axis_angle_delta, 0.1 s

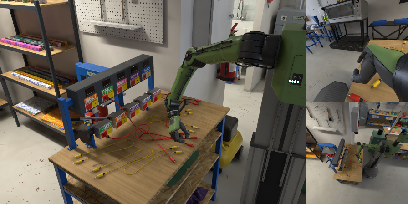R 47 -422 77, 10 65 -75, 99 -7 8, 13, tips 17 27 106, 17 67 108, 6 43 74, -10 40 66. Base. Camera 1025 -77 855, -78 -42 -47, -46 89 -3

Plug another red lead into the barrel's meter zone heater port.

position: 0.1 0.0 0.0; rotation: 0.61 0.67 0.42 0.1; gripper: 1.3; thumb: 0.0 0.0 0.0; index: 0.0 0.0 0.0; middle: 0.0 0.0 -0.1; ring: 0.0 0.1 0.0
base: -4.1 -0.1 1.7
